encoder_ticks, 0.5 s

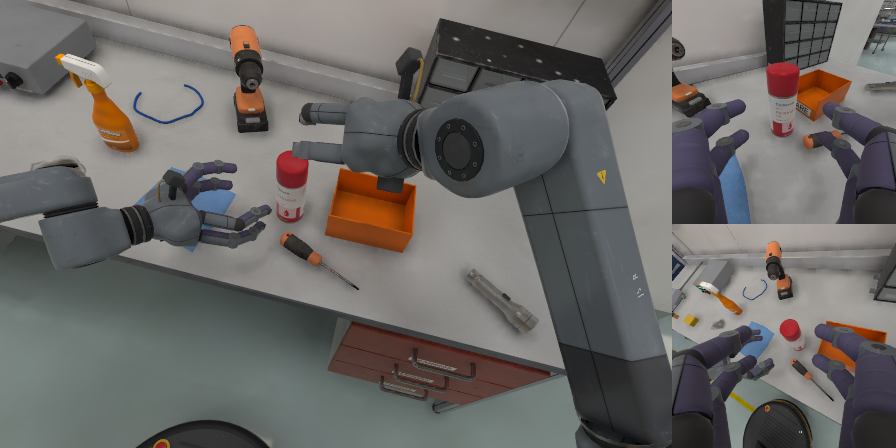R joints 40 60 -18 118 -98 74 -69, 611 -143 348, 55 50 -67, 43 -86 -28, 79, tips 22 -49 176, 22 49 176, -22 49 176, -22 -49 176. L joints 35 62 -54 126 -157 26 -48, 613 15 143, 75 -58 -32, -62 -79 0, 97, tips 22 58 176, 22 -59 176, -22 -59 176, -22 59 176. Torso joints 691. Camera 223 -178 707, 57 1 -82, 22 -97 14
2507,2731,1841,3389,927,2895,1258,79,22,-49,176,22,49,176,-22,49,176,-22,-49,176,2442,2753,1437,3479,260,2348,1504,97,22,58,176,22,-59,176,-22,-59,176,-22,59,176,691

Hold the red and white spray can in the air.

2769,2536,1643,3248,749,3149,1462,80,22,-50,177,22,49,176,-22,49,176,-22,-49,176,2308,2684,1548,3458,203,2333,1467,98,22,58,176,22,-59,176,-22,-59,176,-22,59,176,690
